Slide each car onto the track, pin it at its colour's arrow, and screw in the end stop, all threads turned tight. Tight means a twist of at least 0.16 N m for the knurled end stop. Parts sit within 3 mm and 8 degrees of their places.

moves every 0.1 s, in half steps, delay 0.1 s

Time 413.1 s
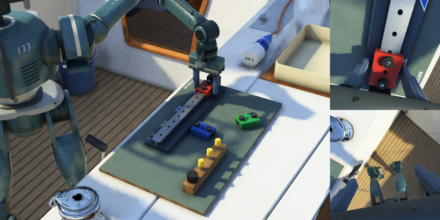C536 R383654476501600499404500471110e321616515 L527728594500600499415500552060e477653646

L500472498
L500452492
L499436480
L502442454500500500473
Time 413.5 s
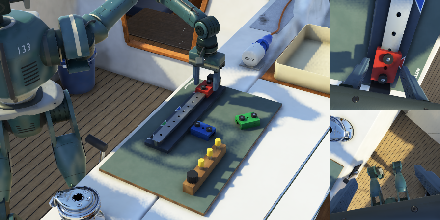C536 R383654476501600499404500471110e321616515 L527722593500600499415500553060e476652646

L503462423
L505484398
L505496390
L505500388
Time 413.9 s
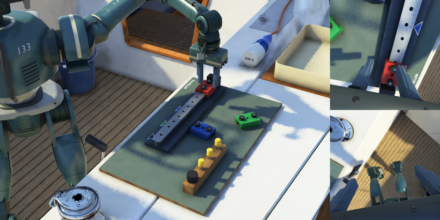C536 R383654476501600499404500471110e321616515 L527713579500600500415500553039e483653639

L503500390
L503500390
L505502390
L505502388
